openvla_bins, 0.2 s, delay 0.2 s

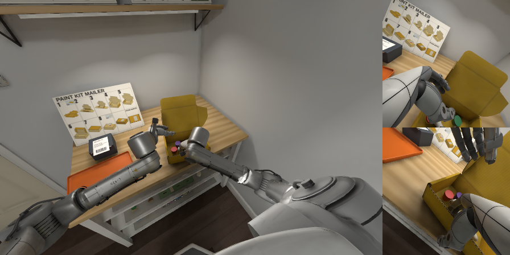R -21 172 753, 10 82 56, -55 -42 72, 43, tips 14 21 134, 25 80 135, 6 81 135, -11 81 131. L -113 18 697, 66 1 75, 72 25 -64, 43, tips 14 -21 134, 25 -80 136, 6 -81 135, -11 -81 131. Base. Camera 1458, 0 -74 -67

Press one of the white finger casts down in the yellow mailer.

128 107 110 128 128 128 140 128 128 128 128 128 128 128 128 128 128 128 128 128 128 129 128 128 128 108 128 128 128 128 128 128 128 128 128 128 128 128 128 128 128
